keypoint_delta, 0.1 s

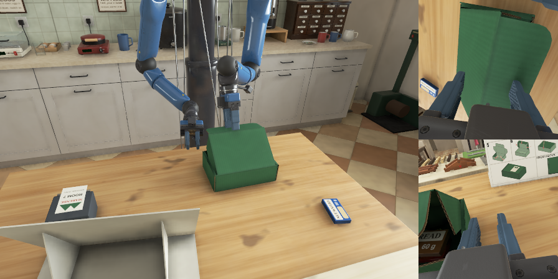R -55 568 882, 10 24 -97, -99 -3 -11, 28. L 95 490 903, 11 93 -35, -26 37 89, 70. Base. Camera 683, 1 52 85, 100 -2 0

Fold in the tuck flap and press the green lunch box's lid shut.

R487489461461537503461533518 L501502501498502503500499495 B500500500
